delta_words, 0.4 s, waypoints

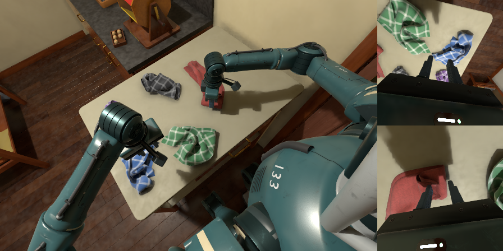R 42 641 424, -1 100 0, -17 0 -98, 39. L -165 491 167, -6 99 8, -83 0 -56, 35. Base. Camera 1505, -8 90 43, 100 9 0

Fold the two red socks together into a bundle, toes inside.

R down 10 L right 0 B500500500
